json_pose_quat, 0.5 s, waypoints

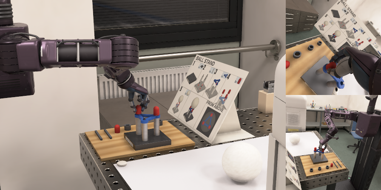R 495 15 135, 0 0 -100, 98 18 0, 15, tips 12 26 104, 20 54 105, 5 54 105, -9 36 47, -18 35 43. Base. Camera 38 -1380 596, 31 91 -27, 94 -33 -3
{"arm": {"position": [0.495, 0.015, 0.135], "rotation": [0.000, -0.640, -0.768, -0.001], "gripper": 0.015, "thumb": [0.012, 0.026, 0.104], "index": [0.020, 0.054, 0.105], "middle": [0.005, 0.054, 0.105], "ring": [-0.009, 0.036, 0.047], "little": [-0.018, 0.035, 0.043]}, "base": [0.000, 0.000, 0.000]}

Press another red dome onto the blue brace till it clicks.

{"arm": {"position": [0.494, 0.016, 0.121], "rotation": [0.000, -0.640, -0.768, -0.002], "gripper": 0.000, "thumb": [0.013, 0.038, 0.101], "index": [0.019, 0.049, 0.104], "middle": [0.005, 0.047, 0.103], "little": [-0.018, 0.034, 0.044]}}
